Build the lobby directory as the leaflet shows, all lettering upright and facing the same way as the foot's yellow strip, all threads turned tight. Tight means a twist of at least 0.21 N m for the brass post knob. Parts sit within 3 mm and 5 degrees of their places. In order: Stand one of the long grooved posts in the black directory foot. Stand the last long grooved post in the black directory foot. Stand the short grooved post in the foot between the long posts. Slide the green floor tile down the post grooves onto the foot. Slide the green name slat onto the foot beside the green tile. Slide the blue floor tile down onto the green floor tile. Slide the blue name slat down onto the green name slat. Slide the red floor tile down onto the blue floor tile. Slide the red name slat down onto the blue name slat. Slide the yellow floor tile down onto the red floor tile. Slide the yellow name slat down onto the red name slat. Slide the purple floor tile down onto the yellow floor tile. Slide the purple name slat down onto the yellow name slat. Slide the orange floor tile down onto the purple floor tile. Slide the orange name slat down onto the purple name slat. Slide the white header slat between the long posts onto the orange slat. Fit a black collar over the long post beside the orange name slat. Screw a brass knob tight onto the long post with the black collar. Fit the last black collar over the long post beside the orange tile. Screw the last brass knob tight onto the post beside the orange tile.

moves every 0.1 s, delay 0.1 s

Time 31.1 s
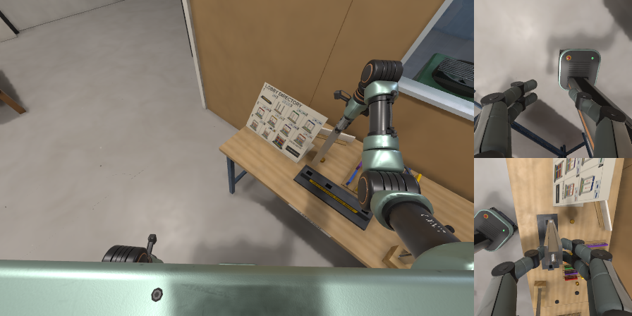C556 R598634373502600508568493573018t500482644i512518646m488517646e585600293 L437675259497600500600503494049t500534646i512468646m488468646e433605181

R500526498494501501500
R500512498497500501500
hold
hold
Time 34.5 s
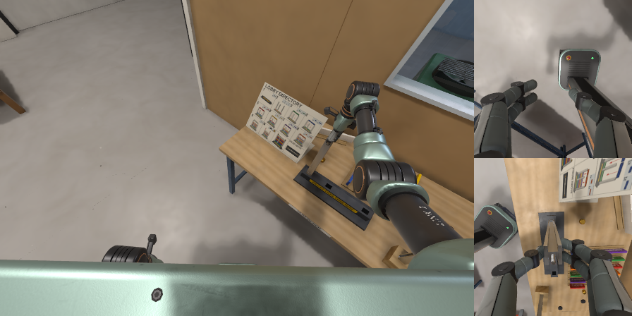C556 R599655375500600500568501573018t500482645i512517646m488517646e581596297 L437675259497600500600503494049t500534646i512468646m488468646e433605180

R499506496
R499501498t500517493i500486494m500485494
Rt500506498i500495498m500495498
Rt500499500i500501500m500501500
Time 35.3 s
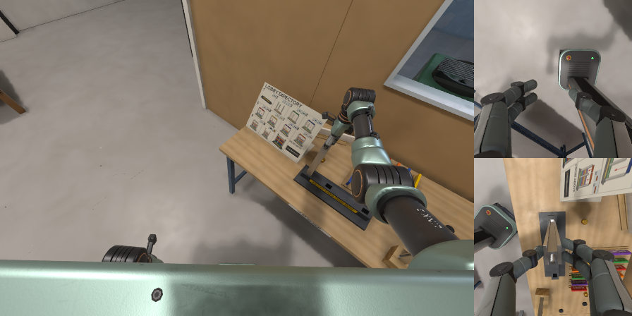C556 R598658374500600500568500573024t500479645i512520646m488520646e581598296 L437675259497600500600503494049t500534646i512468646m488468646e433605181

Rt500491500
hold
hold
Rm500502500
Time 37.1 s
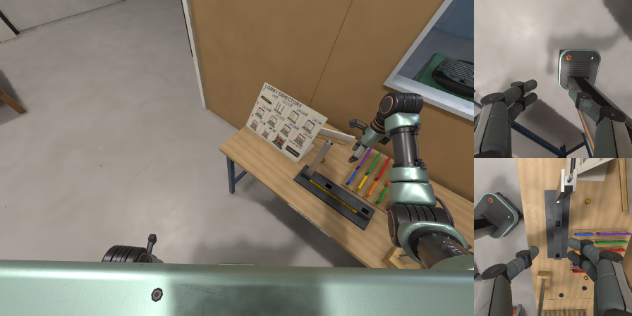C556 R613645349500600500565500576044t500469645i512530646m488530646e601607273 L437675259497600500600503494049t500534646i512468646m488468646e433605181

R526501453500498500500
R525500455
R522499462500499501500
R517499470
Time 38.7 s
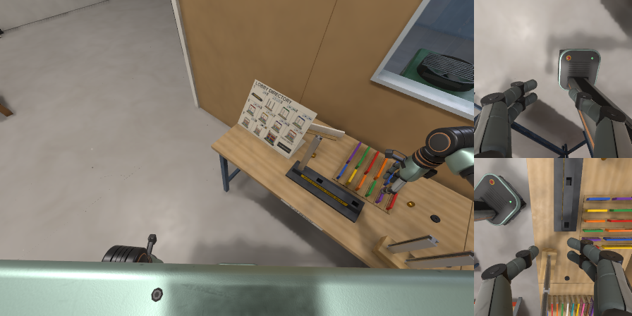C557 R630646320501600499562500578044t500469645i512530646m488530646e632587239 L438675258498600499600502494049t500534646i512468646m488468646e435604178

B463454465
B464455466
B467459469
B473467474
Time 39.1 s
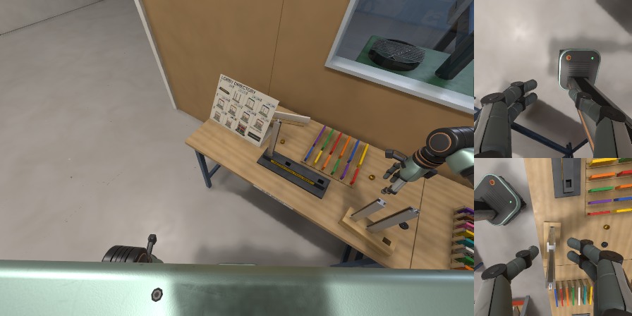C556 R629647321500600500562500578044t500469645i512530646m488530646e628587242 L436674260496600500600504494049t500534646i512468646m488468646e431605182

B479474480
B488486489
hold
hold
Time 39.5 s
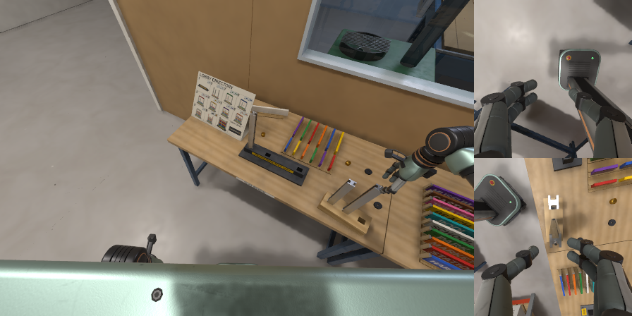C556 R628646322499600501562500578044t500469645i512530646m488530646e627587243 L436674260496600500600504494049t500534646i512468646m488468646e430605183

hold
hold
hold
hold
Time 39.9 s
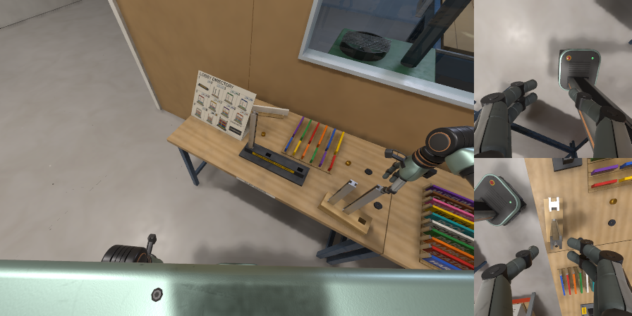C556 R630646321500600500562500578044t500469645i512530646m488530646e631587241 L437675259497600500600503494049t500534646i512468646m488468646e433605180

hold
hold
hold
R499515501t500502500i500498500m500498500
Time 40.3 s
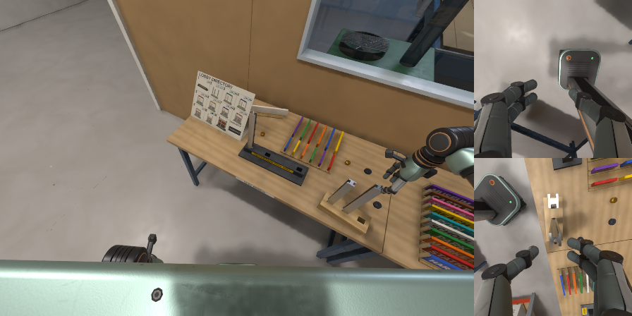C556 R629646321500600500562500578044t500469645i512530646m488530646e629587242 L437674260497600500600503494049t500534646i512468646m488468646e432605182

R502530501t500503500
R502532500t500511498i500492499m500492499
R501524500t500501500i500499500m500499500
R499514499t500510497i500492498m500491498
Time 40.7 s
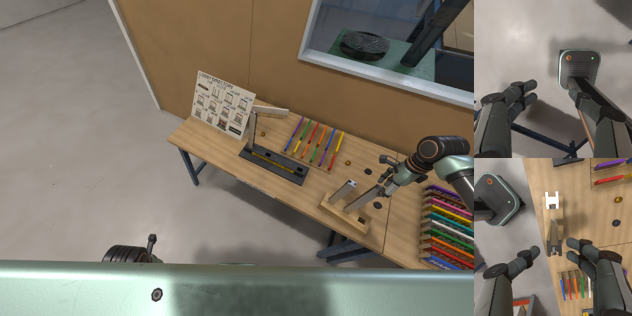C556 R631656321500600500562500578038t500472645i512527646m488528646e625595242 L437675260497600500600503494049t500534646i512468646m488468646e433605181

Rt500498501i500500501m500500501
hold
Rm500503501
hold
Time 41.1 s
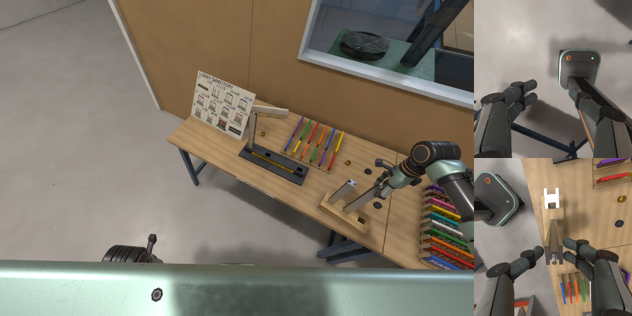C556 R630660321500600500562500578031t500476645i512524646m488524646e623597242 L437675260497600500600503494049t500534646i512468646m488468646e433605181

hold
R500499500
hold
hold
hold
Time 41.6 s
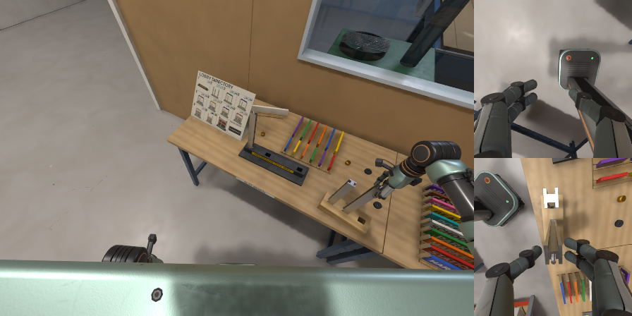C556 R631660321500600500562500578034t500474645i512525647m488526647e623597242 L437675260497600500600503494049t500534646i512468646m488468646e433605181

R499499500t500508500i500491500m500492500
Rt500512500i500487500m500488500
Rt500512500m500488500
Rt500503499i500497499m500498499
Rt500511495i500491496m500493497
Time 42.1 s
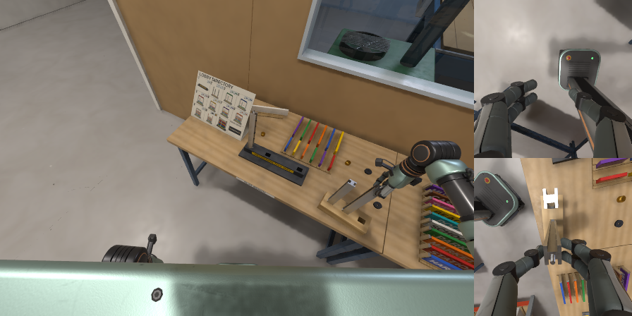C556 R631660322500600500562500578020t500481647i512518648m488518648e623598243 L437675260497600500600503494049t500534646i512468646m488468646e433605181

Rt500520489i500484492m500486493
Rt500524487i500480491m500482492
Rt500523489
Rt500524489i500479492m500481493
hold
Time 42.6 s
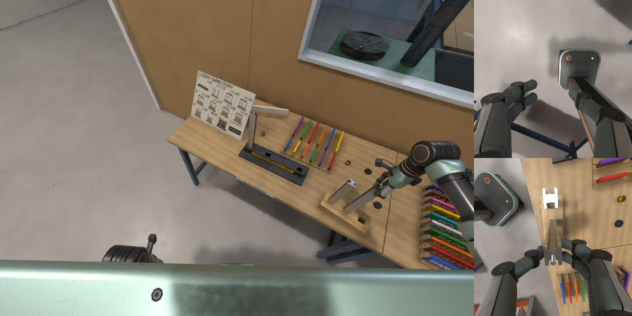C556 R631660322500600500562500578018t500482645i512517646m488518646e622598243 L437675260497600500600503494049t500534646i512468646m488468646e432605181

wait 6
R499495499
R499490499
R499484499
R498479499
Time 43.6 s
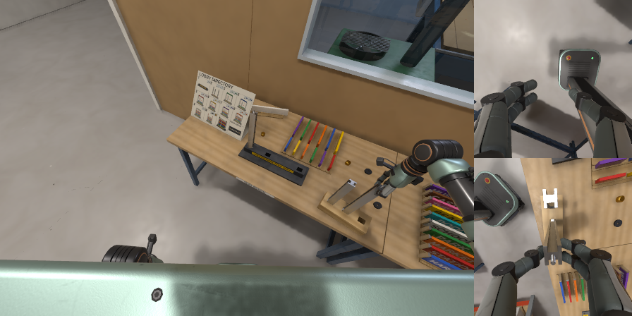C556 R631658322500600500562500578018t500482645i512517647m488517646e623596242 L437675259497600500600503494049t500534646i512468646m488468646e432605181

R498476499
R498475499
R499476505
R500477515500499500500
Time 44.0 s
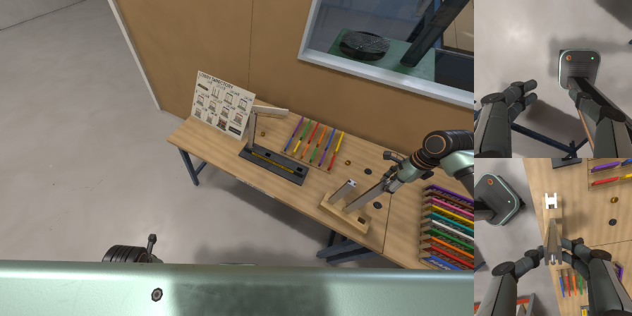C556 R631648322500600500562500578018t500482645i512517647m488517646e627590242 L437675260497600500600503494049t500534646i512468646m488468646e433605181

R499483529500498500500
R494491544500498500500
R482497551500497500500
R467499550500496499500
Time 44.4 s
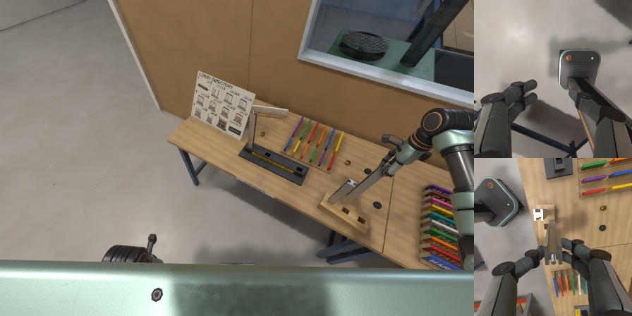C556 R629643337499600500560500580018t500482645i512517647m488517646e619598256 L437675260497600500600503494049t500534646i512468646m488468646e432605181

R458499544500496499500
R454499540500497499500
R453498538501497499500
R454498537
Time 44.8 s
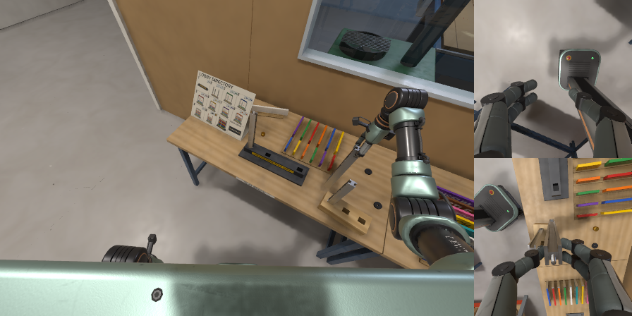C556 R612644356500600499556501583018t500482645i512517647m488517646e599604278 L437675259497600500600503494049t500534646i512468646m488468646e433605181

R456499538500498500500
R457499538500497500500
R461498533501497500500
R468498525
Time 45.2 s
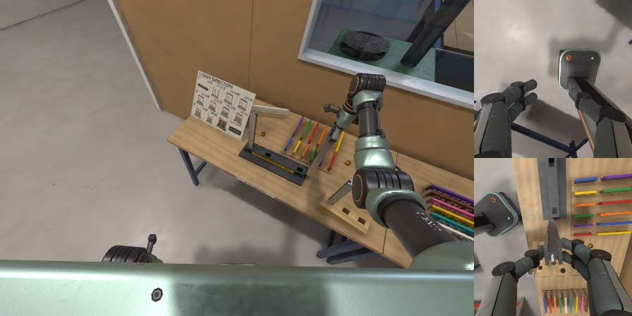C556 R593645373500600499552501585018t500482645i512517647m488518646e582600294 L437675259497600500600503494049t500534646i512468646m488468646e433605180

R480498515501499499500
R492497505
hold
hold
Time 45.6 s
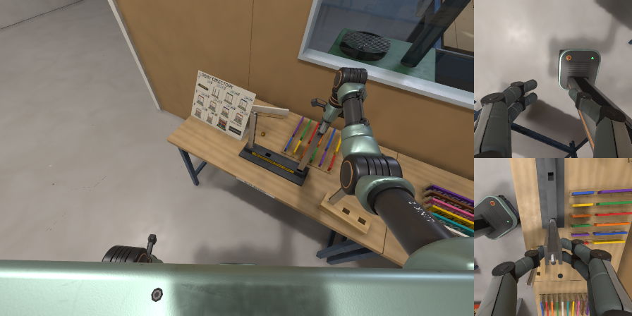C556 R586644379500600500551500586018t500482645i512517647m488518646e575594300 L437675259497600500600503494049t500534646i512468646m488468646e433605180

hold
hold
hold
hold
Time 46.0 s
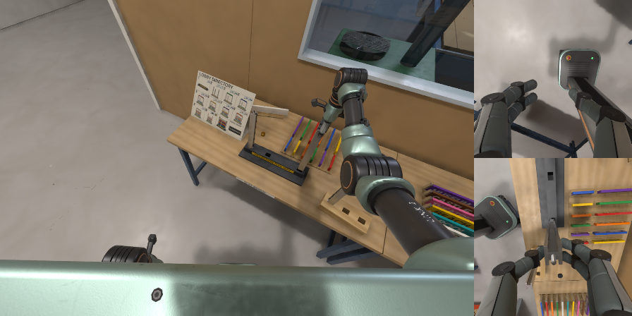C556 R586645379500600500551500586018t500482645i512517647m488518646e574594300 L437675259497600500600503494049t500534646i512468646m488468646e433605180

hold
hold
hold
R500498498
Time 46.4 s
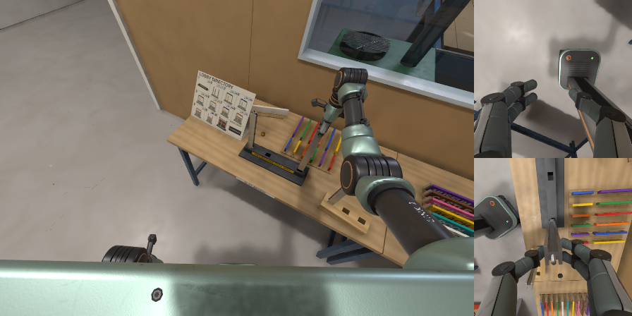C556 R586645379500600500551500586018t500482645i512517647m488518646e574595300 L437675259497600500600503494049t500534646i512468646m488468646e433605180

hold
hold
hold
R500499499500501500500
R500501500500502500500
